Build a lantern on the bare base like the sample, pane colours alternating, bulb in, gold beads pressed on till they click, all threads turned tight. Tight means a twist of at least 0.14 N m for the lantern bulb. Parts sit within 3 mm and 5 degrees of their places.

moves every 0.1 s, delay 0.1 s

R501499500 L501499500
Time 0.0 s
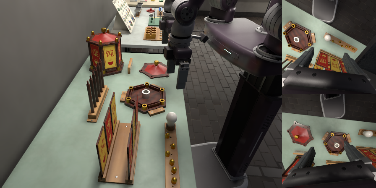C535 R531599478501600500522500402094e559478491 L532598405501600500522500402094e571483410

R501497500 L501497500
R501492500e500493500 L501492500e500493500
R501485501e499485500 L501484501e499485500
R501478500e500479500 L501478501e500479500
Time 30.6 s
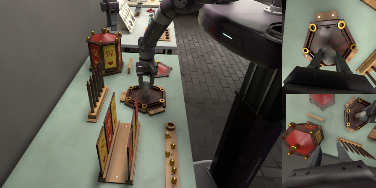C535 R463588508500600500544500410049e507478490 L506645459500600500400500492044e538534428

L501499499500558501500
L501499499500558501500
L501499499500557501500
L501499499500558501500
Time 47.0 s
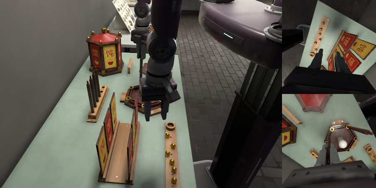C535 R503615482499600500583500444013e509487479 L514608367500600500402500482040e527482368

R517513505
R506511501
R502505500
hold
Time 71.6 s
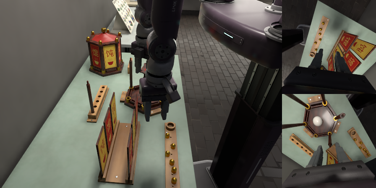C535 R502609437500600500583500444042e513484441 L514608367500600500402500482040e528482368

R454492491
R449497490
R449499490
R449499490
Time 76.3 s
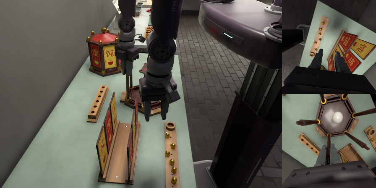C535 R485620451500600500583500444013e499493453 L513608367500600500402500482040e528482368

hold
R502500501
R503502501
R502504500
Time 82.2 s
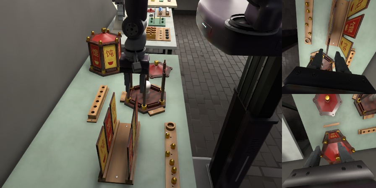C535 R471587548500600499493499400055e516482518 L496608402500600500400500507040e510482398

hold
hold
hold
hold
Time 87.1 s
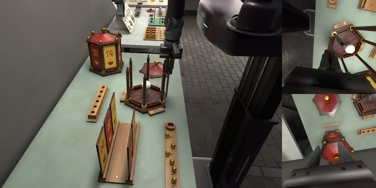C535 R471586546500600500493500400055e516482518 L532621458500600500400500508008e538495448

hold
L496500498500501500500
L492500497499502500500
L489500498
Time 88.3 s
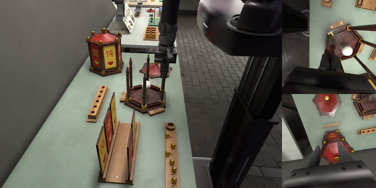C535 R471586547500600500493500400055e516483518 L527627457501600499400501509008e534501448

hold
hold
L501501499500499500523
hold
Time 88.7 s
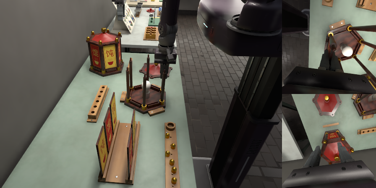C535 R471586546500600500493500400055e515483518 L527628457500600499400501507008e534501448

hold
hold
L501497499
L501490499
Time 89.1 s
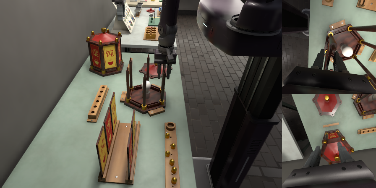C535 R471586547500600500493500400055e516483518 L527628458501600499400501507031e534502448

L501481499501500500500
L501468499501500500503
L500459498
L497461494500500501500
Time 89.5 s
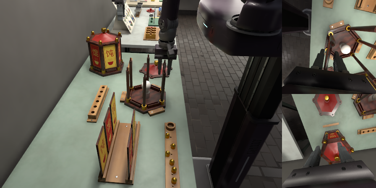C535 R471586547500600500493500400055e516483518 L527620458500600500400500507031e535494446

L491470489
L480483479500500500500
L470494469
L464499463
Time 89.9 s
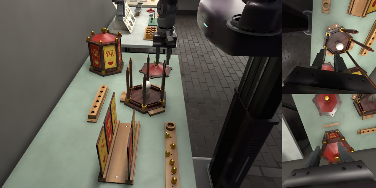C535 R471586547500600500493500400055e516483518 L522607453500600500400500507034e533482439

L463501462
L464502462
L465501462
L465501462
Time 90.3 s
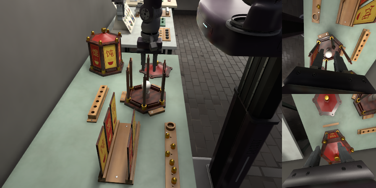C535 R470586546500600500493500400055e516483518 L507608437500600501400500507034e521482427

L464501462
L463501462
L463502462
L464502462
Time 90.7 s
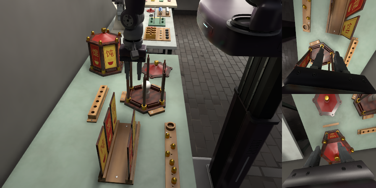C535 R471586546500600500493500400055e516483518 L492608421501600501400501507034e511484413

L466504463
L471514469
L478525477
L489535487
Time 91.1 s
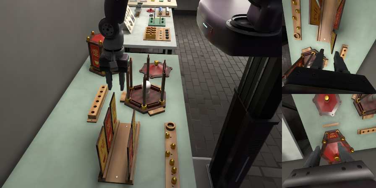C535 R471586546500600500493500400055e516483518 L477611406501600501400501507034e504489401

L496539495
L500533498
L501523499
L501511499
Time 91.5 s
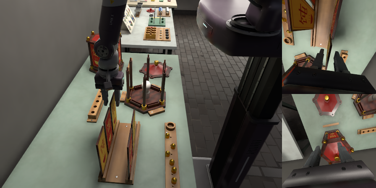C535 R471586546500600500493500400055e516482518 L474626403501600500400501507034e500504399

L501503499
hold
hold
L502500499500500500493
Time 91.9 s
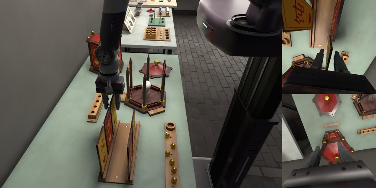C535 R471586546500600500493500400055e516482518 L474630403500600500400500507034e499507399

L503500498500500500473
hold
L502499498
hold
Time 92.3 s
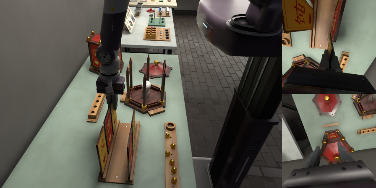C535 R471586547500600500493500400055e516483518 L475630402500600500400500507009e499507399

L501498499500499500497
L501492499
L501486499
L501481499
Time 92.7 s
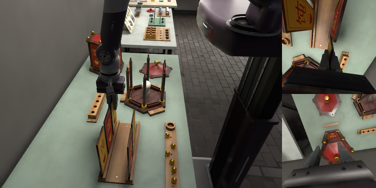C535 R471586546500600500493500400055e516483518 L475629402500600500400500506008e499505399

L502478500500501500500
L505480501500502500500
L509484503500505500500
L519490509500511500500
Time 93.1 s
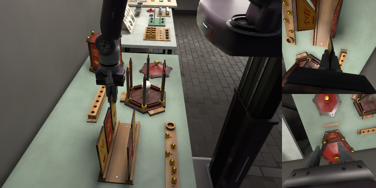C535 R471586546500600500493500400055e516483518 L476620403500600500400500507008e501498399

L529495516500517500500
L536499521500522500500
L541501523500525500500
L543502524500526500500
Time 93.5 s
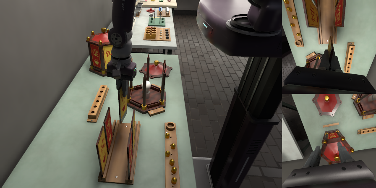C535 R471586546500600500493500400055e516483518 L486618410499600500405500531008e505493405

Re499502500 L544502524500526500500e512498530
Re499503500 L543503525500527499500e511500534
Re500503500 L542503526500527500500e516502536
L537504530500527500500
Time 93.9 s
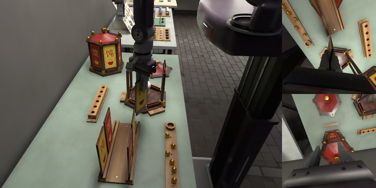C535 R471586547500600500493500400055e516483518 L504619421500600500424500565008e511492418

L530504532500526500500
L520504527500520500500
L511503519501513500500
L504502510501506499500
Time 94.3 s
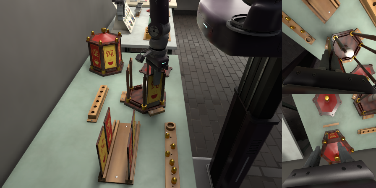C535 R471586547500600500493500400055e516483518 L517620434499600499453500588008e520493433

hold
hold
hold
L500498502
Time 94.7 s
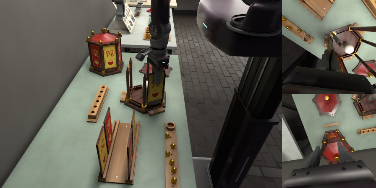C535 R471586546500600500493500400055e516483518 L517621437500600500457500590008e521494435

L499498505
L498499507
L497500508
L498503505
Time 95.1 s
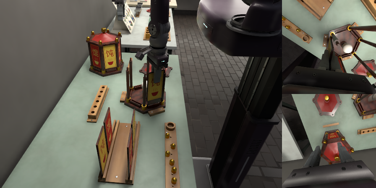C535 R471586547500600500493500400055e516483518 L517621439500600500457500590008e521494435

L500506501
L501510499
L501512499
L501510499500499500500
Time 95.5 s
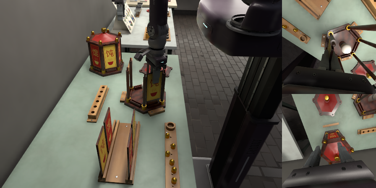C535 R471586547500600500493500400055e516483518 L516624441500600500457500590008e521497437

L501506499500498500500
L501503499501498500500
hold
hold
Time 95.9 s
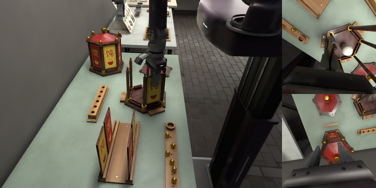C535 R471586547500600500493500400055e516483518 L516627441500600500456500590008e520500437

hold
L501500499500499500523
hold
hold
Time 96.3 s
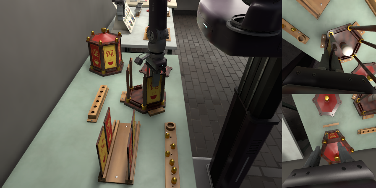C535 R471586547500600500493500400055e516483518 L516627441501600500456500590023e520500437

hold
L501494498
L501486498
L501475499
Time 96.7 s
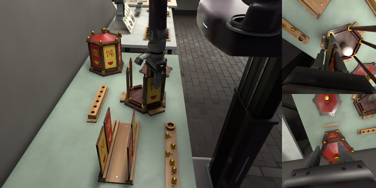C535 R471586547500600500493500400055e516483518 L516627441501600500455500589031e520499437

L502463499500500500503
L500460495500498500500
L498467487500495500500
L493480475500490500500
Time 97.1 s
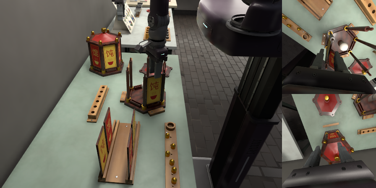C535 R471586547500600500493500400055e516483518 L515613441500600501454499589034e522486435

L487491462500483500500
L484498453499478500500
Re500502501 L483501450499477500500e476501463
L483501450499477500500
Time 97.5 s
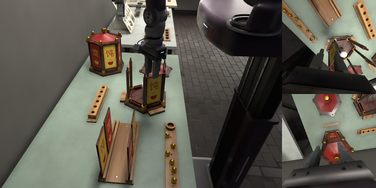C535 R471586547500600500493500400055e516483518 L511607426500600501435499576034e516480422

L484502450500477500500
L484502450500476500500
L484501449499476500500
L483502450499476500500
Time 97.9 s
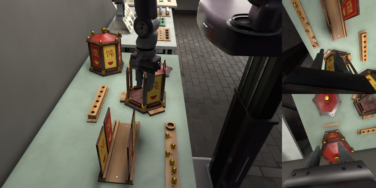C535 R471586547500600500493500400055e516483518 L504608405500600501413500549034e508481404

L483503450500477501500
L485509455500479501500
L489519463500483500500
L491529476500489500500
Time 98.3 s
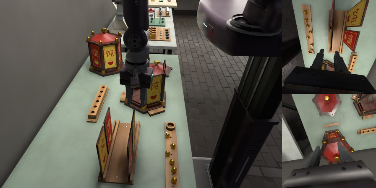C535 R471586546500600500493500400055e516483518 L498611384500600501401500517034e504484384

L495537489500495500500
L498536497
L500528499
L501517500
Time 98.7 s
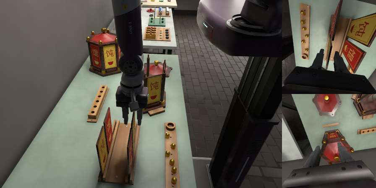C535 R471586546500600500493500400055e516483518 L496625378501600501400501507034e499498378

hold
hold
hold
hold
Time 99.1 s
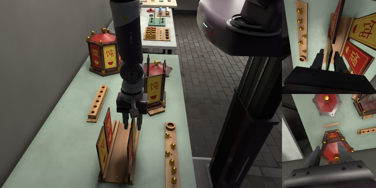C535 R471586546500600500493500400055e516483518 L496630378500600501400500507034e499502378

L501500499500500501473
hold
hold
hold
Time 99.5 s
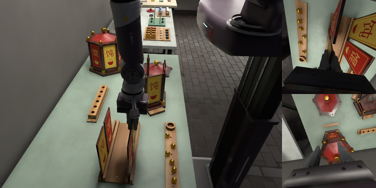C535 R471586546500600500493500400055e516483518 L496630378500600500400500507009e499502378

L500495499
L500487499500500500497
L500480500
L501477500
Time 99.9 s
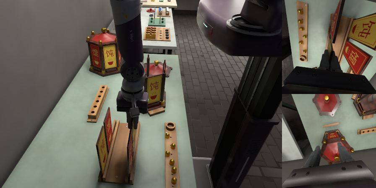C535 R471586546500600500493500400055e516483518 L496627378500600500400500507008e499500378

L506478505500499500500
L514484515500498500500
L522492526500496500500
L529497536500495500500
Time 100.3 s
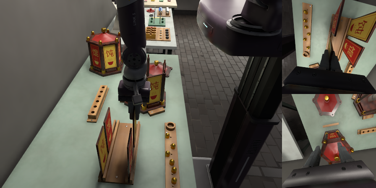C535 R471586546500600500493500400055e516483518 L498619381500600500400500505008e502491381

L533500541500494500500
L536501543500494500500
L536501543501494500500
L535501543502494500500
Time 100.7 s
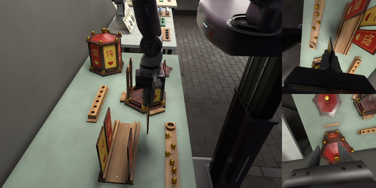C535 R471586546500600500493500400055e516483518 L511618398499600499400499497008e504491401

L534501543502494499500
L534501544501493499500
L533501545501493499500
L531501546501493500500
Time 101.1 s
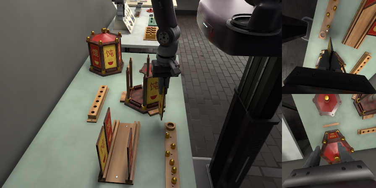C535 R471586546500600500493500400055e516483518 L524619418499600499401499487008e515493425

L528500548501491500500
L525500549502490499500
L520500551502489499500
Re500502500 L513500553501488499500e527500525
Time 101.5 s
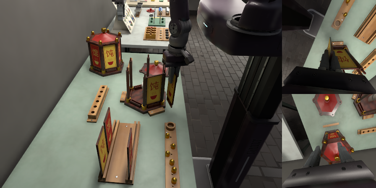C535 R471586547500600500493500400055e516483518 L536619438499600499403499474008e533492444

L509500554501486499500
L507500554501484499500
L501500554501481500500
L494499553501479500500
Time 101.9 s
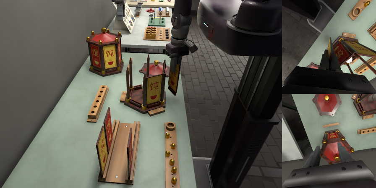C535 R471586547500600500493500400055e516483518 L539619461500600500411500455008e543493454

L482500543501477500500
L466501526501476500500
L461502511501479500500
L468503501501485500500
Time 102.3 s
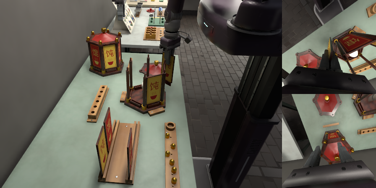C535 R471586547500600500493500400055e516483518 L530620480500600499431499428008e542498456

L481502497501491500500
L493500498
hold
L502499499500500501500
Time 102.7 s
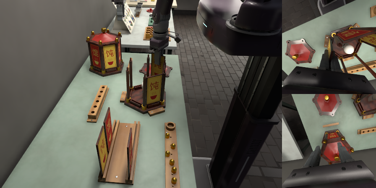C535 R470586546500600500493500400055e516483518 L521621480501600500443500418008e536500454

hold
hold
hold
L498501496500501500500
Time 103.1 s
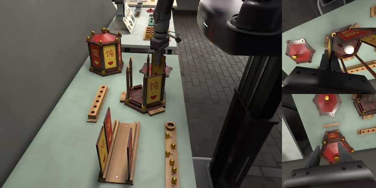C535 R471586547500600500493500400055e516483518 L521621480500600500443500418008e536500454

L496502493
L495501491
L495501490
L497503493
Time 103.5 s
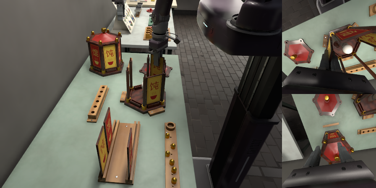C535 R471586547500600500493500400055e516483518 L519622477500600500442500418008e535501453

L499506497
L500509498
L501512499
L501510499500502500500
